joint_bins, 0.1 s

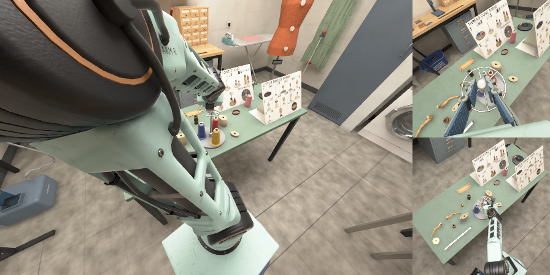R joints -71 22 -114 135 -111 -19 -57, 426 -275 317, 55 -44 -71, -63 -77 -1, 24. Torso joints 350. Base. Camera -17 87 705, 53 -41 -74, -61 -79 0

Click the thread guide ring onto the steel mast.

135 125 135 125 126 130 129 0 128 128 128 128
